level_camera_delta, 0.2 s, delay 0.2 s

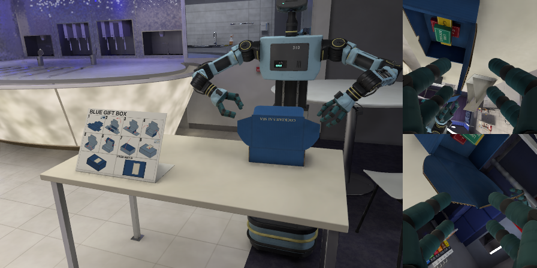R 147 367 1429, 75 57 -34, 66 -59 47, 40, tips 19 -28 131, 19 28 131, -19 28 131, -19 -28 131. L 503 386 1293, -65 73 20, -13 15 -98, 40, tips 19 28 131, 19 -28 131, -19 -28 131, -19 28 131. Base. Camera 612, -1 32 95, 100 4 0

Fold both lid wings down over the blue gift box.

R487513496469459535501t500500500i500500500m500500500r500500500 L499498499499502500501t500500500r500500500 B500500500
